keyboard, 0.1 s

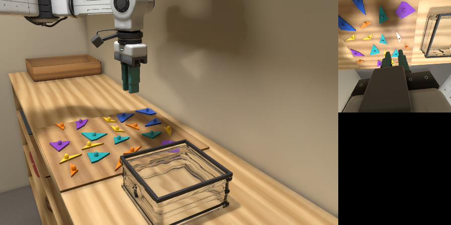R -103 239 796, -1 100 0, 61 0 -79, 22. Base. Camera 440, 1 37 93, 100 -2 0

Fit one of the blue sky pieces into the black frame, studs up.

> d2 f10 w25 q1
